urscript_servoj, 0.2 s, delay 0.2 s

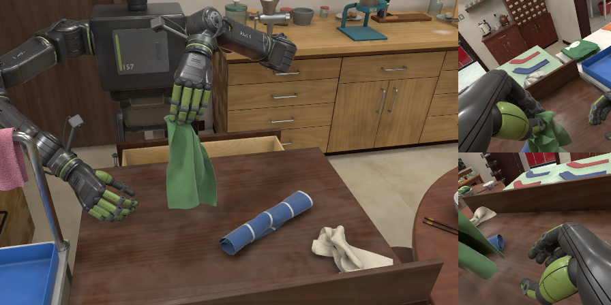R joints 83 39 -98 79 125 -17 23, 621 -55 894, -6 82 -57, 99 9 4, 30, tips 15 25 124, 21 70 125, 4 70 125, -13 70 121, -28 72 109. L joints 91 31 -64 93 60 -72 54, 601 61 1084, 21 -30 -93, -96 14 -26, 0, tips 15 -36 126, 21 -51 126, 3 -50 127, -13 -47 122, -27 -49 109. Torso joints 333. Base. Camera 1383 11 1496, -82 17 -54, 20 98 1
servoj([1.4489, 0.6805, -1.7019, 1.3784, 2.1818, -0.2916, 0.4098]) # right
rq_move(174) # right
set_thumb([0.015, 0.025, 0.124]) # right
set_index([0.021, 0.070, 0.125]) # right
set_middle([0.004, 0.070, 0.125]) # right
set_ring([-0.013, 0.070, 0.121]) # right
set_little([-0.028, 0.072, 0.109]) # right
servoj([1.5901, 0.5495, -1.1167, 1.6164, 1.0539, -1.2573, 0.9478]) # left
rq_move(255) # left
set_thumb([0.015, -0.036, 0.126]) # left
set_index([0.021, -0.051, 0.126]) # left
set_middle([0.003, -0.050, 0.127]) # left
set_ring([-0.013, -0.047, 0.122]) # left
set_little([-0.027, -0.049, 0.109]) # left
set_torso([0.333])
set_base([0.000, 0.000, 0.0000])

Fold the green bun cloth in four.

servoj([1.4634, 0.5839, -1.7556, 1.3182, 2.1723, -0.2094, 0.5253]) # right
rq_move(172) # right
set_thumb([0.015, 0.024, 0.124]) # right
set_thumb([0.016, -0.053, 0.121]) # left
set_index([0.020, -0.044, 0.123]) # left
set_middle([0.004, -0.043, 0.124]) # left
